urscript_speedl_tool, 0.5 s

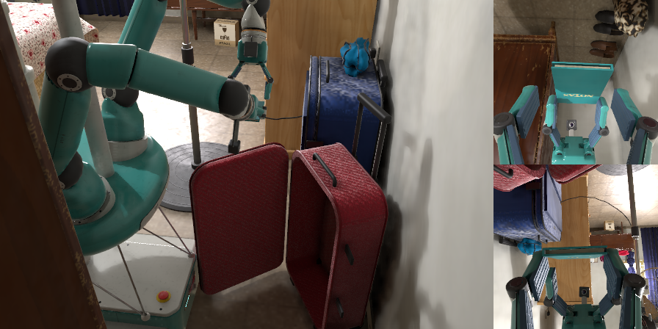R -3 537 965, 14 59 80, -98 0 18, 59. L 2 522 1027, -8 85 -53, 99 0 -15, 76. Camera 1420, -1 58 81, 100 1 0

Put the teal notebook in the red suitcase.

speedl(in_tool([0.111, -0.040, 0.146, 0.39, 0.22, 0.34]), a=5) # right
rq_move(133) # right
speedl(in_tool([0.037, -0.027, -0.183, 0.00, 0.00, 0.00]), a=5) # left
rq_move(52) # left
